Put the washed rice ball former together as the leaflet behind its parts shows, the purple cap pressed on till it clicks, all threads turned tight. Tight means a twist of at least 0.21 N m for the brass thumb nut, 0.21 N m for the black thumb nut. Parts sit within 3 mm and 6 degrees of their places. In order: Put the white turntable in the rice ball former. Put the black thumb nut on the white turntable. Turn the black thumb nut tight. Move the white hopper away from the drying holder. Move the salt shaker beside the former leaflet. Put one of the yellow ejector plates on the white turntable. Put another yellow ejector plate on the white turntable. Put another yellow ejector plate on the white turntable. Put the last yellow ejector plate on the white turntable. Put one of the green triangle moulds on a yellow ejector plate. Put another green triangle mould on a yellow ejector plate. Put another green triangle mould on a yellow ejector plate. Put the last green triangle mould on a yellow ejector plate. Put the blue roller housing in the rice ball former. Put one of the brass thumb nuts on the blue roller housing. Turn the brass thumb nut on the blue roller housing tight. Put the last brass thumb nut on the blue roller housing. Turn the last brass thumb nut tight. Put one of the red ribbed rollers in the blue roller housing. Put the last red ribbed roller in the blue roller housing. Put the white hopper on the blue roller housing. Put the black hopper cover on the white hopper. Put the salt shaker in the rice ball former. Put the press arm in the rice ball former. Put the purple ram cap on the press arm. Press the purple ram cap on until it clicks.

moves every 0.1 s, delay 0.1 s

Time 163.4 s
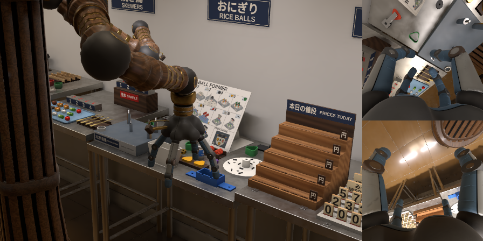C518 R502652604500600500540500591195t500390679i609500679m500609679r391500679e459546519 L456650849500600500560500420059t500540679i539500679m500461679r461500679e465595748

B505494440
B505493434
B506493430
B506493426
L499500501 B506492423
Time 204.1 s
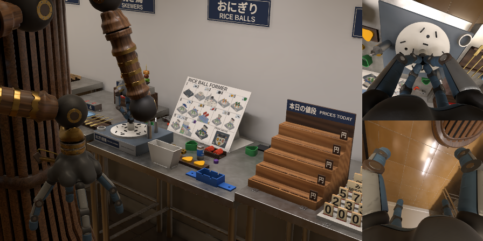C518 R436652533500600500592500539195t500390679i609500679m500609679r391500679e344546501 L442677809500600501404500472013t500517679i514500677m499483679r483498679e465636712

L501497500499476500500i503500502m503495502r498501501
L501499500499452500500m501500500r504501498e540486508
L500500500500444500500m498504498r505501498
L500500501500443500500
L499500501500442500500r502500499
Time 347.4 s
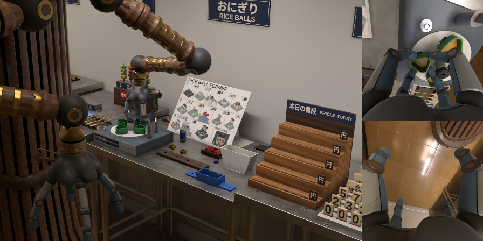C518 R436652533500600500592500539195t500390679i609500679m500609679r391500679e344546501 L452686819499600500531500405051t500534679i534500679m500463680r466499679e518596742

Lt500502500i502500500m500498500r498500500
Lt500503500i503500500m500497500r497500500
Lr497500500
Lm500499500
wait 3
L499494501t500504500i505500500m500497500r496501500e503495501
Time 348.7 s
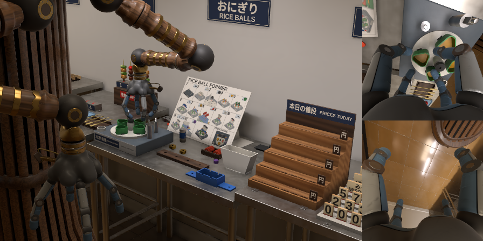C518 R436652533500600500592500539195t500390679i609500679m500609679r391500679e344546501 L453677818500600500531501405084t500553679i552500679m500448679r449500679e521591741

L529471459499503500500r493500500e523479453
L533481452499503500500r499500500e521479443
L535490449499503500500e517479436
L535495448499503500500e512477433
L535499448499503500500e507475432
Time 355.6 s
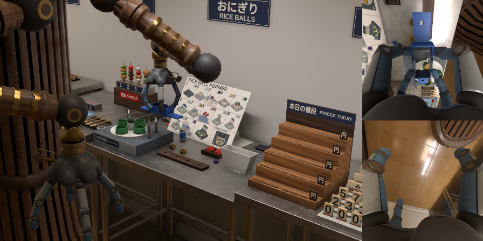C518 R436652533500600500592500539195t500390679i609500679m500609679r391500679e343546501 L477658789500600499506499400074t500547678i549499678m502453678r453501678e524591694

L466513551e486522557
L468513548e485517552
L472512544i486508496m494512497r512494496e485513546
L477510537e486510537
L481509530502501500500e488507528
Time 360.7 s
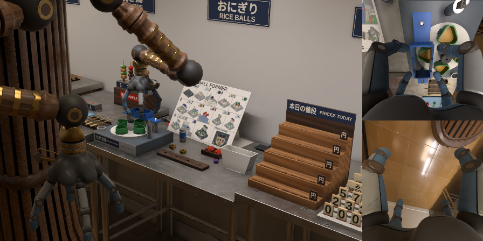C518 R436652533500600500592500539195t500390679i609500679m500609679r391500679e344546501 L454674823501600499505499400102t500561679i561500679m500439678r439500679e510607737

L515480486t500487500i487500500m500512500r512500500e514490484
L525479478500501500500t500487500i487500500m500513500r512500500e517489472
L532477471500502501500t500489500i488500500m500512500r511500500e519487463
L537480467t500494498i490500497m500510497r511500497e519485455
L540487464499502500500t500498500i498500500m500502500r502500500e516485450
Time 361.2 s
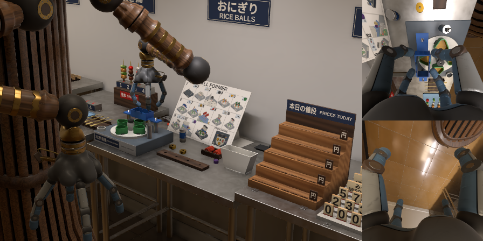C518 R436652533500600500592500539195t500390679i609500679m500609679r391500679e344546501 L465662813501600500504500400064t500541679i542500679m500457679r457500679e518601725

L540502464499502500500t500497499i495500499m500505499r505500499e511487447
L538518465499502500500t500489497i485500495m500515495r515500495e505490447
L535531469499502500500t500499500i499500500m500501500r501500500e500493451
L532539472500502500500t500503502i504500502r496500502
L529543475t500506502
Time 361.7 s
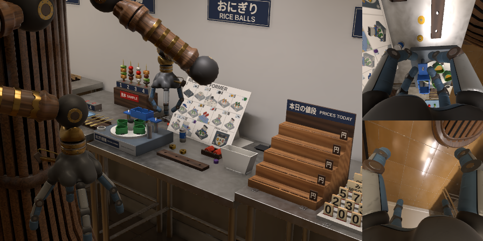C518 R436652533500600500592500539195t500390679i609500679m500609679r391500679e344546501 L485664795500600500500500400044t500533677i531500676m500469676r469500676e522595697

L526544478500501500500m500496502
L522542481500502500500
L519539483i501500500r499500500e494501484
L515534487
L511528491
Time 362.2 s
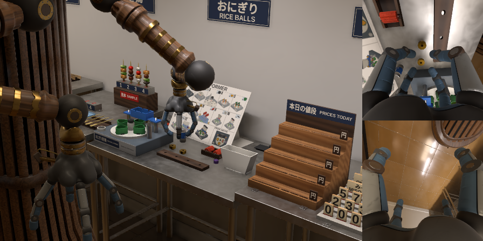C518 R436652533500600500592500539195t500390679i609500679m500609679r391500679e344546501 L501690781499600500498500400057t500538679i538500679m500461679r462500679e517596682

L506521496
L503516499500501499500
L500510500
L499505500
hold
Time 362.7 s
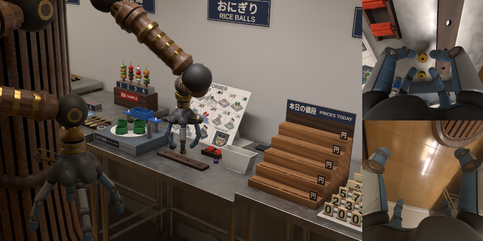C518 R436652533500600500592500539195t500390679i609500679m500609679r391500679e344546501 L504701778500600500497500400057t500538679i539500679m500461679r461500679e515598681

hold
hold
L500506501t500496501i494500500m500506500r506500500
L500512501
L499512501t500495500i494500500
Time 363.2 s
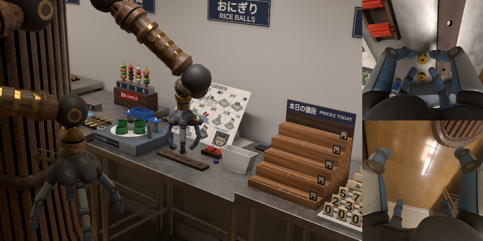C518 R436652533500600500592500539195t500390679i609500679m500609679r391500679e344546501 L504703778500600500497500400053t500536679i536500679m500464679r464500679e515599681

L499510501t500494500i494500500m500506500r506500500
L500507501t500494500i494500500m500506500r506500500
L500504501t500494500i494500500m500506500r506500500
L499502501t500494500i494500500m500506500r506500500
Lt500494500i494500500m500506500r506500500
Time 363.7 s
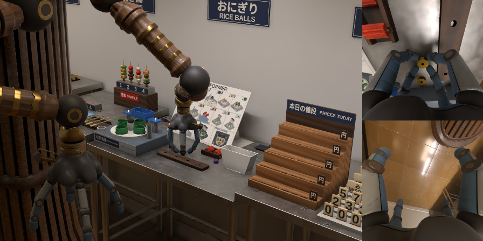C518 R436652533500600500592500539195t500390679i609500679m500609679r391500679e344546501 L504708778500600500497500400036t500528679i528500679m500472679r472500679e513601681

Lt500494500i494500500m500506500r506500500
Lt500494499i494500499m500506499r506500499
Lt500496498i495500497m500505497r505500497
Lt500492495i488500493m499512493r512500493
Lt500488493i482500490m499518490r518500490
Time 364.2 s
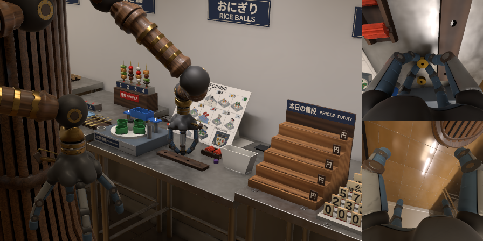C518 R436652533500600500592500539195t500390679i609500679m500609679r391500679e344546501 L504708778500600500497500400027t500523680i523500680m501476680r476500680e513601681

Lt500488493i481499490m499519490r518500490
L499499501
L499494500r517501491
L499487501499500500500
L496479505499498500500r517502491
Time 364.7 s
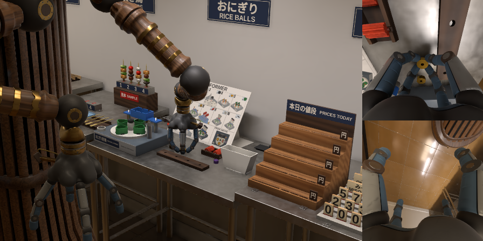C518 R436652533500600500592500539195t500390679i609500679m500609679r391500679e344546501 L504706778500600500497500400025t500522678i522501679m501477679r478499678e513600681

L491471510500494500500e513487506
L482463517500486500500
L474457524499480500500
L470454529499477500500
L468455530500475501500
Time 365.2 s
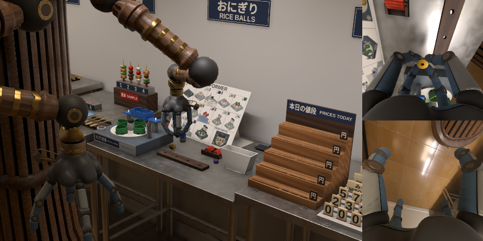C518 R436652533500600500592500539195t500390679i609500679m500609679r391500679e344546501 L495686786500600500521500402025t500522678i522501679m501477679r478500678e521594688

L466456531500474501500
L464458533500473500500e517481551
L461463535500472500500e514481558
L459469538500472501500e508484562
L457477540499471501500
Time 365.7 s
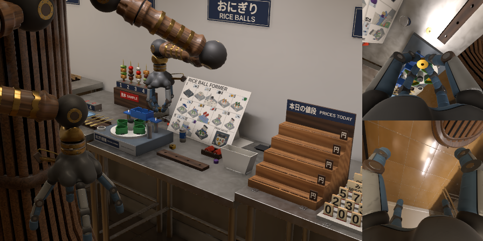C518 R436652533500600500592500539195t500390679i609500679m500609679r391500679e343546501 L475663804500600500567500426025t500522678i522501679m501477679r478500678e531584715

L455486542500470501500
L454498542501471500500
L454508541501471500500e480496563
L456514538500472501500i482498490m498518490r517502491e477497557
L461517534501475501500e476499547
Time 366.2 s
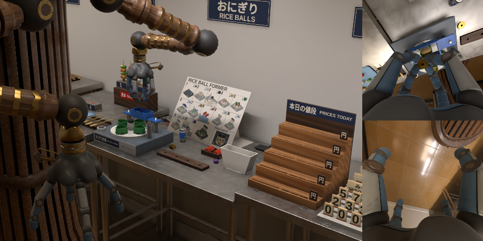C518 R436652533500600500592500539195t500390679i609500679m500609679r391500679e344546501 L450660827500600499597500474025t500522678i522501679m501477679r478500678e525579753

L469519528501480501500
L477518521501484500500
L485517513501490500500
L492515506501495501500
L498510502
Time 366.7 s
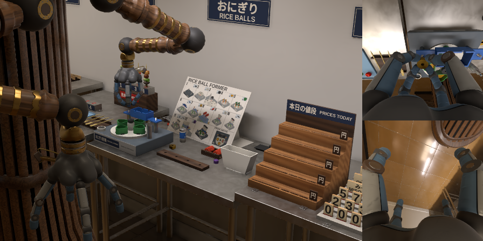C518 R436652533500600500592500539195t500390679i609500679m500609679r391500679e344546501 L437670839500600498600500505025t500522678i522500679m501477679r478500678e513580773

L500505501
hold
hold
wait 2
L499500499
L499501498501500499500
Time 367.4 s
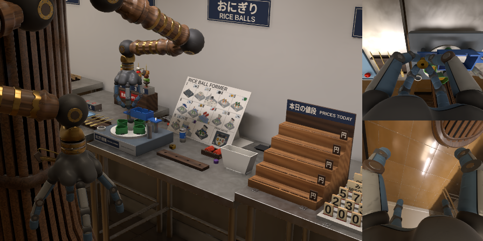C518 R436652533500600500592500539195t500390679i609500679m500609679r391500679e344546501 L436672840499600499600501506025t500522678i522500679m501477679r478500678e512581772

L499502498502500499500
L499503499
L499504500
L499505500
L499505500
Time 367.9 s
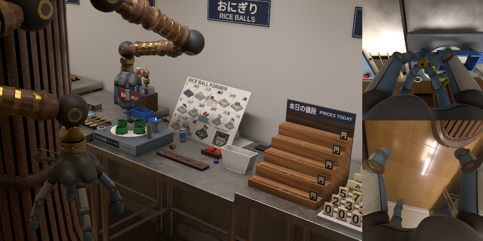C518 R436652533500600500592500539195t500390679i609500679m500609679r391500679e344546501 L437674839500600501600500506025t500522678i522500679m501477679r478500678e512582771

L500504500
L500503500
L499502500
L499501500
hold
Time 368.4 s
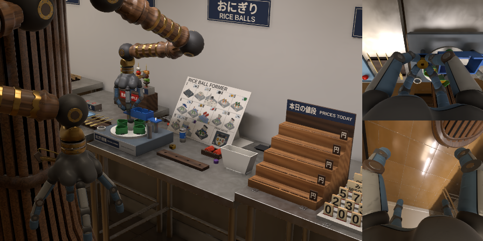C518 R436652533500600500592500539195t500390679i609500679m500609679r391500679e344546501 L437676839500600501600500506025t500522678i522500679m501478678r478500678e512583771

hold
Lt500494497i491498496m499509496r509501496
Lt500499500i499500500m500501500r501500500
Lt500501500i501500500m500499500r499500500
Lt500502500i501500500m500499500r498500500
L499502500t500502499i502500499m500498499r498500499
Lt500503499i502500499m500497499r497500499
Lt500505500i506500500m500494500r495500500
hold
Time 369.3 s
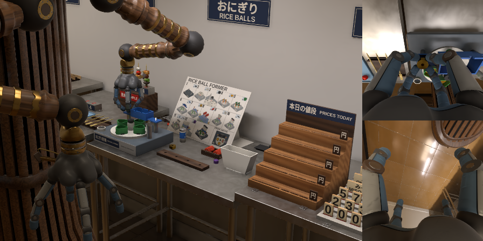C518 R436652533500600500592500539195t500390679i609500679m500609679r391500679e344546501 L437677839500600501600500506031t500525678i525500678m501475678r475500678e512584771

Lm499497501
hold
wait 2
L499497500
L499492500499500500500e502494503
L499488500e502492504
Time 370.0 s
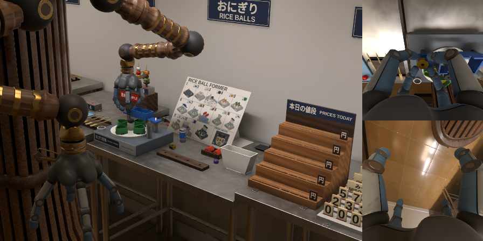C518 R436652533500600500592500539195t500390679i609500679m500609679r391500679e344546501 L437676839500600501600500506040t500530679i530500679m500470679r470500679e512583771

L498488500e502494503
L498491500
hold
hold
hold
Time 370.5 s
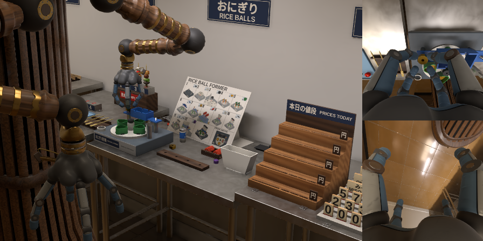C518 R436652533500600500592500539195t500390679i609500679m500609679r391500679e344546501 L436671839500600500600500506040t500530679i530500679m500470679r470500679e513581772

L499499500500478500500t500495500i494500500m500506500r505500500
L499498500500456500500t500489500i488500500m500512500r511500500
L499498500500450500500t500488500i487500500m500512500r512500500e504471516
L499499500500451500500t500496498i492500496m500508496r507500497
L499500500500451500500t500499500i497500499m500503499r502500500
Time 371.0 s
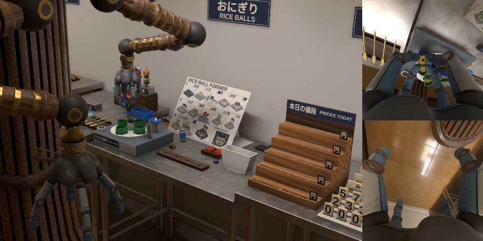C518 R436652533500600500592500539195t500390679i609500679m500609679r391500679e344546501 L436671839500600500583500555022t500520679i522500680m500479680r478500679e514572777

L499500500500451500500t500497499i494500498m500506498r505500498e500475514
L500499500500452500500t500487495i483500492m500517492r517500492
L499499500500452500500t500500501i501500501m500499501r500500501
L499499500500451500500t500499500i498500499m500502499r502500499e498479511
L499499500499451500500t500504502i506499503m500494503r495500503
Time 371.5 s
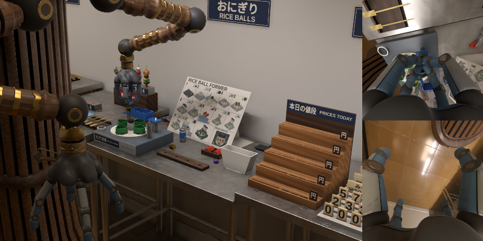C518 R436652533500600500592500539195t500390679i609500679m500609679r391500679e344546501 L437671839501600500504500600004t500513676i511501675m500489676r488500676e514559784

L499500500499464500500t500501501r497500502e497484509
L499500500500485501500
L499501500
L499502500
L499504500500513500500
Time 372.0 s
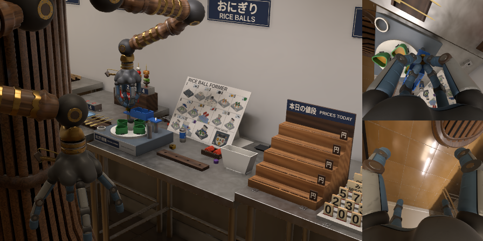C518 R436652533500600500592500539195t500390679i609500679m500609679r391500679e344546501 L437671839500600500454500589013t500517679i517500678m500483678r483500679e513553788

L499506500500533500500e501517493
L498506499500546500500e501522490
L498506499500550500500m501500501r499499501e501525488
L499506500500551500500i500500501
L499506500500551500500r499498501
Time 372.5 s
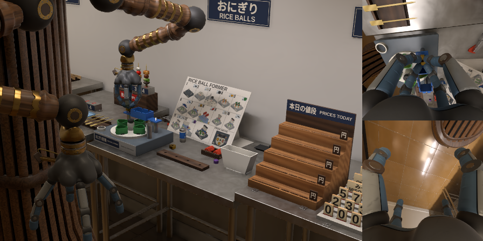C518 R436652533500600500592500539195t500390679i609500679m500609679r391500679e344546501 L437672839500600500514500599013t500517679i517500678m499484678r484501678e514561784

L499507500500551500500m501499501e499528485
L499507500500551500500i501500501r498497501e498526486
L499507500500551500500m502498501
L499507500500551500500
L499507500499551499500
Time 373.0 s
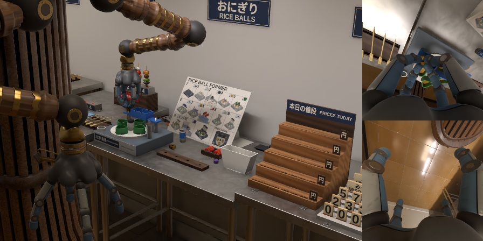C518 R436652533500600500592500539195t500390679i609500679m500609679r391500679e344546501 L437672839500600500590500544013t500517679i516500678m499484678r484501678e514575775

L498507500499551499500r498496501e491529485
L499507499500552499500m502497502r498497502e490529484
L499507499500553500500i502499502m503497502r498496502e488532482
L498507500499553500500e485533482
L498507500499553500500e482533483
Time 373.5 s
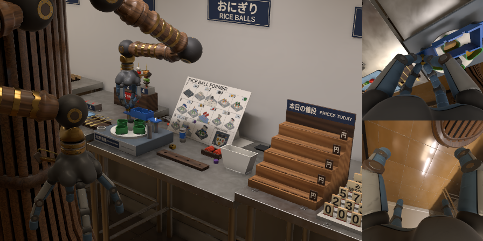C518 R436652533500600500592500539195t500390679i609500679m500609679r391500679e344546501 L437672839500600501586501449013t500517679i516500679m500484679r484500678e509591766

L498507500499554499500r497497502e480534482
L498507500499555500500i502500501e477534482
L499507500499556500500i503500501m502497501e474533481
L499507500499556500500r496498501e471533481
L499507500499556500500e469532482
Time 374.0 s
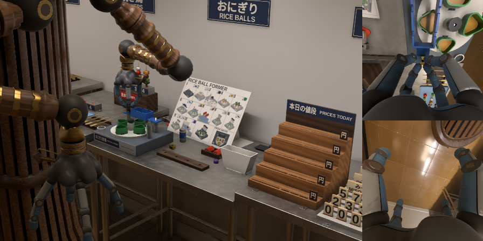C518 R436652533500600500592500539195t500390679i609500679m500609679r391500679e344546501 L436672839500600500500500400014t500517679i516500679m500483679r484499679e498609756

L499507501500558499500e466531483
L499507500499559499500r496499502e463529484
L499507500499558500500m501497502r496499502e462526485
L499507500500558500500r496500502e461523486
L499507500500559500500e462521488
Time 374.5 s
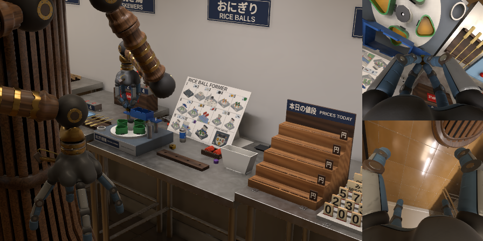C518 R436652533500600500592500539195t500390679i609500679m500609679r391500679e344546501 L436672839500600500411500454014t500517679i516500678m500483678r483499678e480624748

L499504500499548500500
L499499500499524500500i503500502
L499497500500495499500i501500501r496500502
L500497501500466499500i499500499m500499500r499501500e521489506
L500498501500448500500i498500499m499502499r502501499
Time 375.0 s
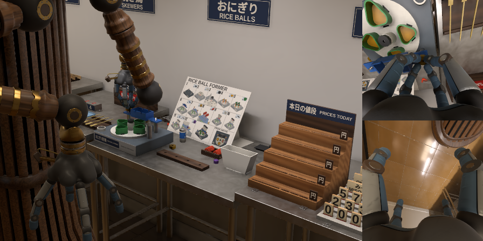C518 R436652533500600500592500539195t500390679i609500679m500609679r391500679e344546501 L436671839500600500401500512016t500517679i519500680m501481680r480499680e469630745

L500499500500443501500r503501499e537479511
L499500500499442500500
L500500500499442500500e537473515
L499500501499443501500
L499500501500444501500e532470515
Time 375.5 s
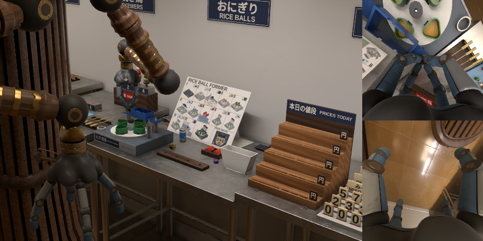C518 R436652533500600500592500539195t500390679i609500679m500609679r391500679e344546501 L436671839501600500442501418014t500517679i517500679m500483679r482500679e489618752

L499500500500454501500
L500499500500476501500
hold
hold
hold
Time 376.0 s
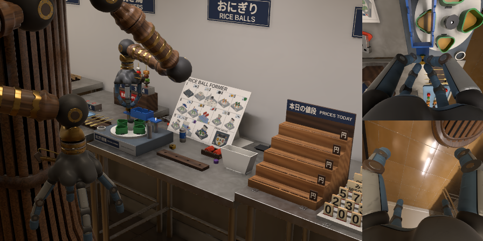C518 R436652533500600500592500539195t500390679i609500679m500609679r391500679e344546501 L437671839500600500503500400014t500517679i517500679m500483679r483500679e499608757

L499500500500476500500
L499500500500453500500e520471517
L500500501500447499500
L500500501500447500500
L499500500499447500500e516469517
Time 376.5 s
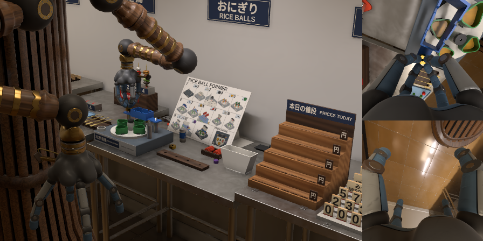C518 R436652533500600500592500539195t500390679i609500679m500609679r391500679e344546501 L437671839501600500556500417014t500517679i517500679m500483679r483500679e506598762

L499499500500447500500
L499499500500448501500
L499499500500449501500e510471515
L499500500500450500500
L499500500500450500500
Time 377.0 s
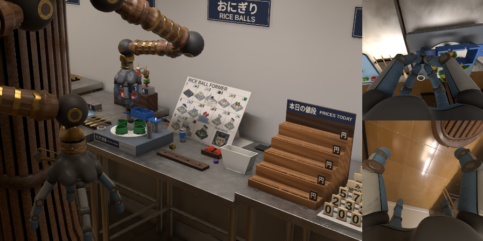C518 R436652533500600500592500539195t500390679i609500679m500609679r391500679e344546501 L436671839500600500600500504014t500517679i517500679m500483679r483500679e513582772

L499499500500450500500e504473515
L499499501500450500500
L499499500499450501500
L499500500499450501500e501475513
L500499500500450500500
